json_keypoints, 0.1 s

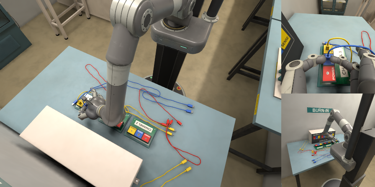R 586 -286 62, -9 -81 -58, -100 9 2, 9, tips 0 -18 157, 30 95 177, 0 14 160, -30 95 176. Base. Camera 778 136 839, -44 -20 -87, -43 90 1
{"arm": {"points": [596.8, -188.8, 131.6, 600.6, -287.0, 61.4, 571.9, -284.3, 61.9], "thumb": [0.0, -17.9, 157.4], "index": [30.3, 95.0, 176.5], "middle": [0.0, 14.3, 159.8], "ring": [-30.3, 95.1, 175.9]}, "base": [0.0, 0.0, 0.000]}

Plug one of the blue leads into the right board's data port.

{"arm": {"points": [596.8, -189.5, 128.0, 596.0, -287.3, 57.8, 576.1, -285.4, 58.2], "thumb": [0.0, 1.8, 145.3], "index": [30.3, 94.8, 176.7], "middle": [0.0, -16.9, 137.8], "ring": [-30.3, 94.9, 176.0]}}
